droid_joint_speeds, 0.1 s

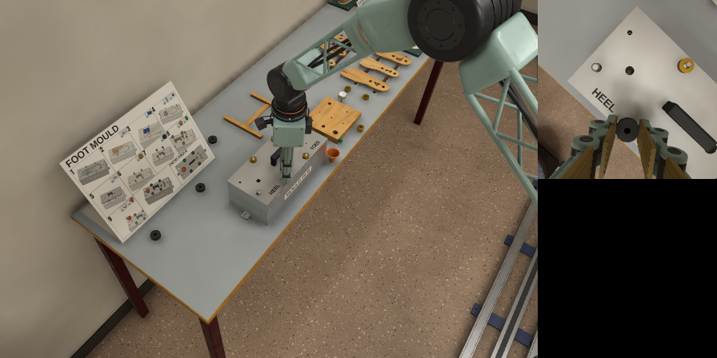R joints 11 51 89 0 40 -47, 884 -169 153, 0 0 -100, 58 -82 0, 30. Torso joints 204. Base. Camera 428 548 1187, 36 -50 -79, -81 -59 1

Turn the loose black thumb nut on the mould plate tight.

[0.00, 0.00, 0.00, 0.01, 0.01, 1.47, 0.89, 0.000, 0.000, 0.000, 0.00]
